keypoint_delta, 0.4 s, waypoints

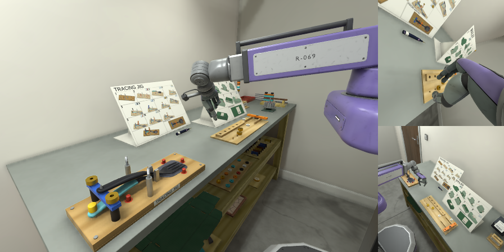R 106 215 767, 43 90 5, -5 -3 100, 32, tips 15 24 122, 23 71 123, 6 72 122, -8 31 79, -18 32 71. Base. Camera 358, 0 32 95, 100 1 0

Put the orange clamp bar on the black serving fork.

R607483636426516475469517468t500500500i500500500m500500500r500500500l501500500 B500500500
